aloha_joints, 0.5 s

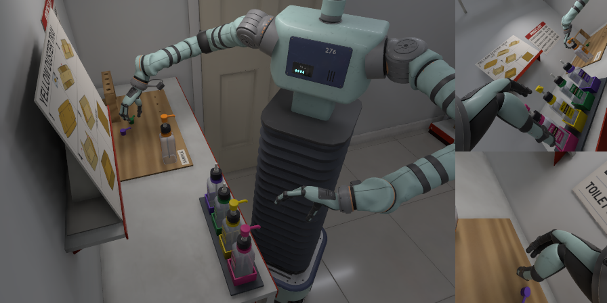R joints -33 57 30 103 77 -62 22, 271 -605 147, 0 -1 -100, 95 -30 0, 31, tips 13 18 105, 18 61 106, 3 61 106. L joints 71 63 -92 98 6 23 57, 480 97 226, 20 -51 -84, -24 80 -54, 81, tips 13 10 103, 18 -85 105, 4 -89 105. Torso joints 400. Base. Camera 1042 192 879, -68 -34 -65, -46 89 1
[1.234, 1.096, -1.601, 1.705, 0.101, 0.409, 0.987, 1.00, 0.013, 0.010, 0.103, 0.018, -0.085, 0.105, 0.004, -0.089, 0.105, -0.572, 0.993, 0.520, 1.798, 1.351, -1.088, 0.383, 0.38, 0.013, 0.018, 0.105, 0.018, 0.061, 0.106, 0.003, 0.061, 0.106, 0.400, 0.000, 0.000, 0.000]

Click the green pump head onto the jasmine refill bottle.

[1.232, 1.094, -1.600, 1.703, 0.101, 0.409, 0.986, 1.00, 0.013, 0.010, 0.103, 0.018, -0.089, 0.104, 0.004, -0.089, 0.105, -0.603, 0.908, 0.610, 1.520, 1.360, -0.980, 0.215, 0.38, 0.013, 0.017, 0.105, 0.018, 0.062, 0.106, 0.003, 0.061, 0.106, 0.401, 0.000, 0.000, 0.000]
